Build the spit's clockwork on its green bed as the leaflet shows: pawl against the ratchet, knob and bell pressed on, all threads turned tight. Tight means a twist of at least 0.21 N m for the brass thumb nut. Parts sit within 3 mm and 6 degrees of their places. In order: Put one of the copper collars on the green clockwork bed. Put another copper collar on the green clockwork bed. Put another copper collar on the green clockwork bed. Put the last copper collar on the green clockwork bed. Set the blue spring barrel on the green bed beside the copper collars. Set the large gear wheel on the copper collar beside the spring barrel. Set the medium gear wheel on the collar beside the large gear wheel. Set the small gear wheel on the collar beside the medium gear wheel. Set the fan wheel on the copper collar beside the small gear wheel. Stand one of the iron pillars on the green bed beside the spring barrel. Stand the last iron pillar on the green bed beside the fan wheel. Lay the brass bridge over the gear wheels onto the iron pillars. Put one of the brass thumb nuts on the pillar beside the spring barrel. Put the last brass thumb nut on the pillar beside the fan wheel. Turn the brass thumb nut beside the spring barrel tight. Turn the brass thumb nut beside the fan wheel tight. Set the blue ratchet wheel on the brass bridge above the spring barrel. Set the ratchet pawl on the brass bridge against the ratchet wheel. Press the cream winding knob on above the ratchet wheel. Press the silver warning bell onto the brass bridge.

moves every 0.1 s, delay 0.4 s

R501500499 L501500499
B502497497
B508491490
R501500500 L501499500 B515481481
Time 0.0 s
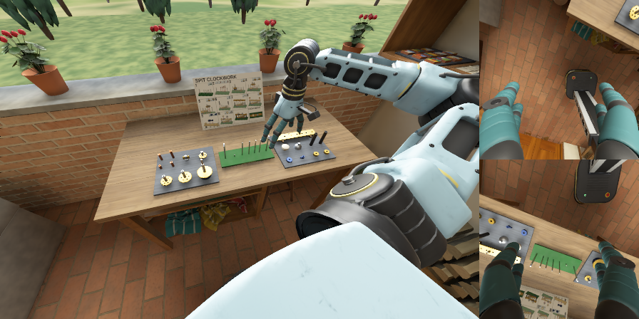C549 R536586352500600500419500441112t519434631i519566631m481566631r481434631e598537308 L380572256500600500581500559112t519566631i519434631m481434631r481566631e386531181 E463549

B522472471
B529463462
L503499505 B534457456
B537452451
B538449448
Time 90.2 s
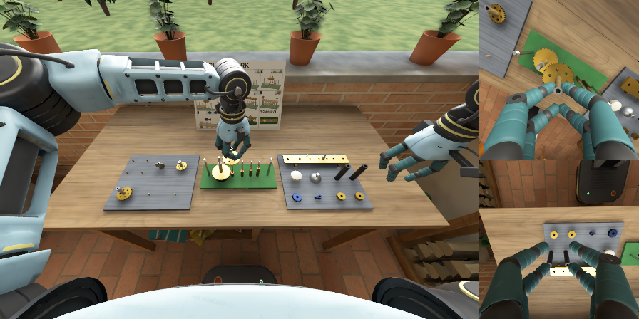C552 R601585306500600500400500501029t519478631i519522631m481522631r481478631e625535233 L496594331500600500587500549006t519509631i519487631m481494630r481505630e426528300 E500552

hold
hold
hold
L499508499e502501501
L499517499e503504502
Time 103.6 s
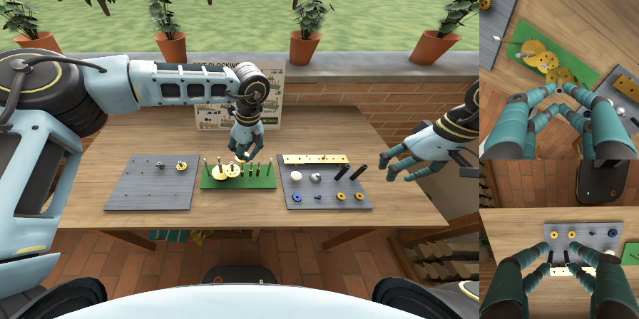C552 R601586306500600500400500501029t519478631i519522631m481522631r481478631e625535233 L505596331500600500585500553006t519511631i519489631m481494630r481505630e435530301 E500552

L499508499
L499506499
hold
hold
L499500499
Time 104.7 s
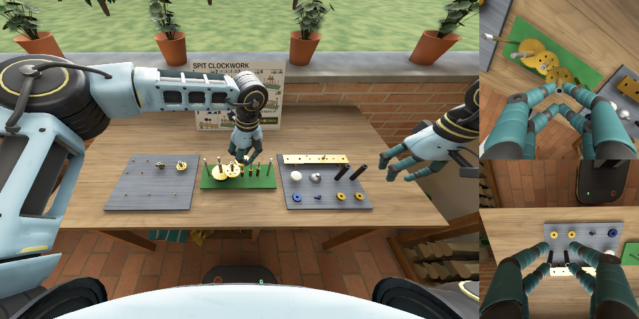C552 R601586306500600500400500501029t519478631i519522631m481522631r481478631e625535233 L505600330500600500585500553006t519511631i519489631m481494630r481505630e435532302 E500552

L499528499
L499523499t500493497i500512495m500509495r500491495
L499514499t500498500i500504499m500503499r500497499
L499507499t500501500i500499500m500499500r500501500
Lt500503500i500497500m500497500r500503500
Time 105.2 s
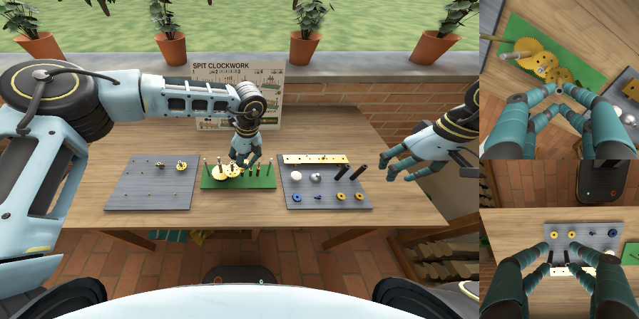C552 R601586306500600500400500501029t519478631i519522631m481522631r481478631e625535233 L505607331499600500585500553006t519511631i519489631m481494630r481505630e436534303 E500552

Lt500505500i500495500m500495500r500505500
Lt500509499i500492499m500489500r500511500
Lt500505500i500495500
hold
Lr500504500
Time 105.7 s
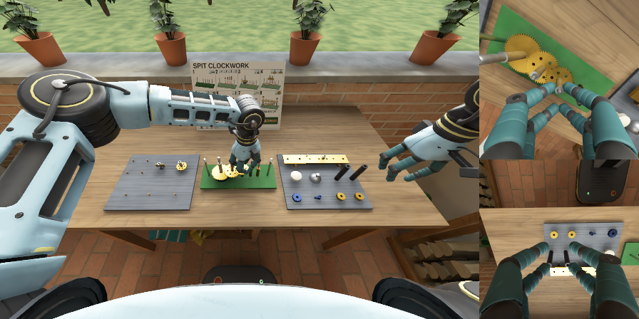C552 R601586306500600500400500501029t519478631i519522631m481522631r481478631e625535233 L505613331500600500585500553009t519513631i519488631m481493631r481507631e436537303 E500552

L499500499
hold
hold
L499500499
hold
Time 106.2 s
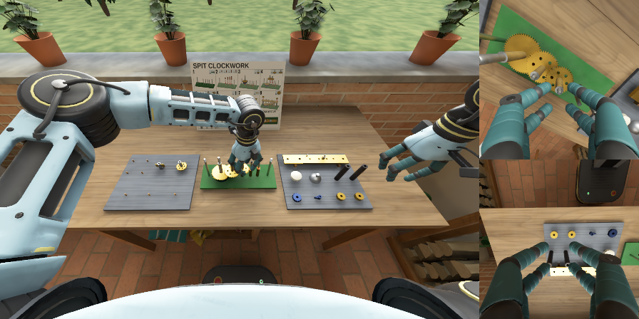C552 R601586306500600500400500501029t519478631i519522631m481522631r481478631e625535233 L505613331500600500585500553022t519519631i519481631m481482631r481519631e436537303 E500552

hold
L499494499
L497485499
L490471500
L481459501500501500500
L467455504500502500500
L454458506500504500500
L443470507499505500500
L436482509499505500500
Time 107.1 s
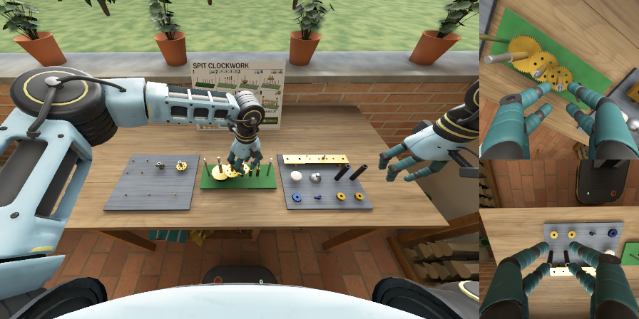C552 R601586306500600500400500501029t519478631i519522631m481522631r481478631e625535233 L504609331500600500585500553022t519519631i519481631m481482631r481519631e435536303 E500552

L432493509499505500500
L430499510500506501500e454503479
L430503509500506501500e457503477
L431504509500506501500e460505476
L432509508499505501500
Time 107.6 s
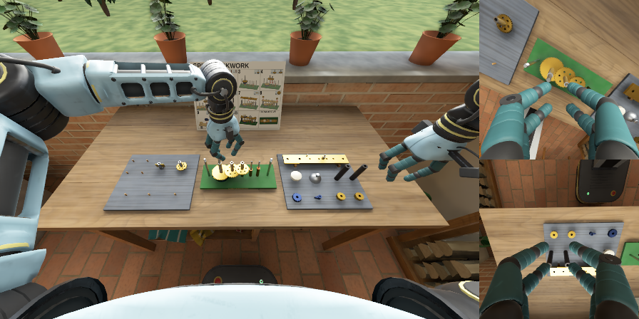C552 R601586306500600500400500501029t519478631i519522631m481522631r481478631e625535234 L486595334501600501587499549022t519519631i519481631m481482631r481519631e418530298 E500552

L436516508500505501500
L447531507500504501500
L461546505
L477553502500502501500
L489551500
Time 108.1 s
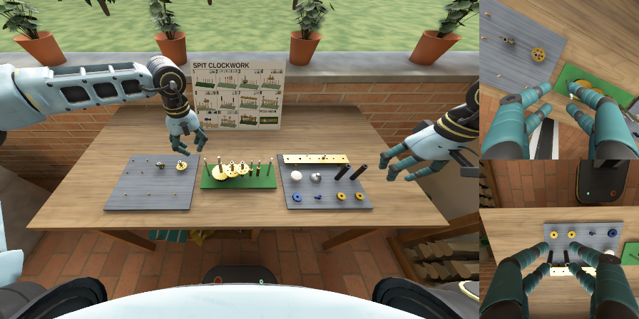C552 R602585306500600500400500501029t519478631i519522631m481522631r481478631e625535233 L461595338501600501591499542022t519519631i519481631m481482631r481519631e400532289 E500552

L496538499
L499524499
hold
hold
hold
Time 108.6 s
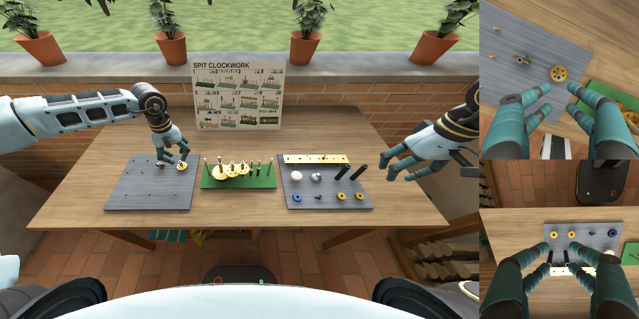C552 R602585306500600500400500501029t519478631i519522631m481522631r481478631e625535234 L444610341500600500593500538022t519519631i519481631m481482631r481519631e394540285 E500552

hold
L500505499
L500511499
L500515499
L500516499
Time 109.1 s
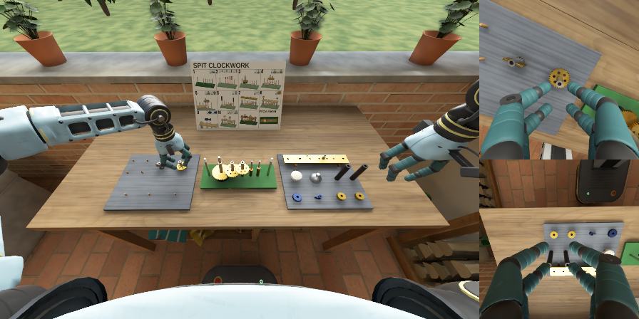C552 R602585306500600500400500501029t519478631i519522631m481522631r481478631e625535233 L443618341500600500593500537022t519519631i519481631m481482631r481519631e394542286 E500552

L499513499
L499509499
hold
hold
hold
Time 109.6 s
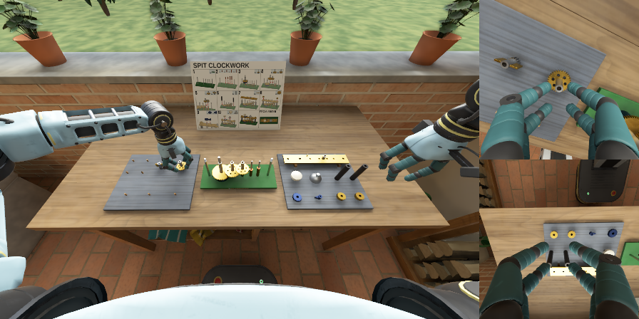C552 R602585306500600500400500501029t519478631i519522631m481522631r481478631e625535233 L443623341499600500593501538022t519519631i519481631m481482631r481519631e394544287 E500552

Lt500495500i500505500m500504500r500496500
hold
Lt500495500i500506500
Lt500495500i500506500m500504500r500496500
Lt500495500i500505500m500504500r500496500
Lt500495500i500506500m500504500r500496500
